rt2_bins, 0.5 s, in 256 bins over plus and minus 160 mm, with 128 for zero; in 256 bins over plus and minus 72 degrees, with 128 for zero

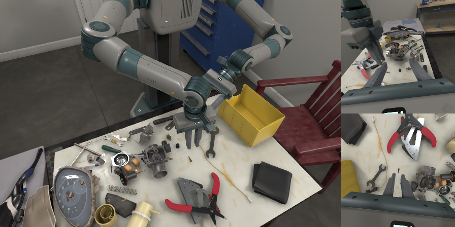R 721 -246 122, -1 5 -100, -17 -98 -4, 20. L 621 -188 174, 16 -84 -52, -98 -19 1, 80. Camera 1120 -538 815, -60 30 -74, 44 90 1

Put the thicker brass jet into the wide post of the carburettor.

0 132 128 73 127 127 131 215 128 128 128 128 128 128 95
